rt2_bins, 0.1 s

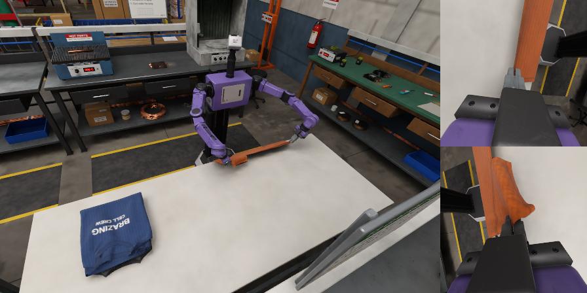R 633 -272 924, -15 50 -85, 99 0 -17, 7. L 605 279 919, -16 -38 -91, -99 0 17, 3. Base. Camera 1428 -786 1909, -65 36 -67, 42 90 7

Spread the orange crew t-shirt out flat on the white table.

0 128 128 128 128 128 128 234 128 128 128 128 128 128 253 147 128 128
